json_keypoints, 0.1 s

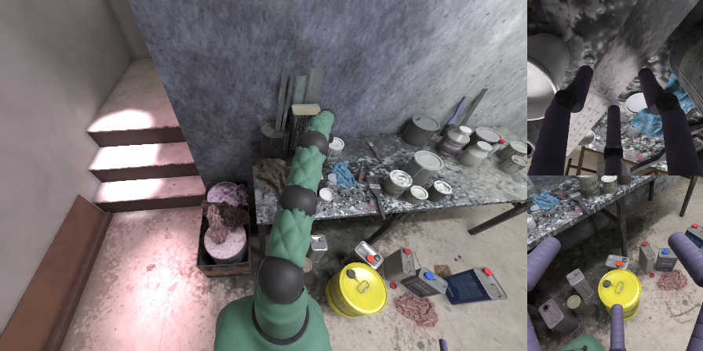R 419 -12 287, 56 76 -33, 81 -42 41, 102. L 326 806 118, 0 0 -100, 52 85 0, 50. Camera -20 78 919, 6 61 -79, 100 -9 0
{"right": {"points": [350.9, -102.7, 326.9, 369.2, 13.8, 262.1, 467.8, -37.6, 312.2]}, "left": {"points": [326.3, 806.0, 238.5, 344.5, 835.7, 118.5, 308.0, 776.2, 118.5]}}

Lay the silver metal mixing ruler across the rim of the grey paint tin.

{"right": {"points": [350.7, -103.2, 326.8, 369.1, 13.4, 262.1, 467.7, -38.1, 312.2]}, "left": {"points": [325.9, 791.4, 243.2, 342.3, 816.6, 123.2, 309.2, 765.8, 123.3]}}
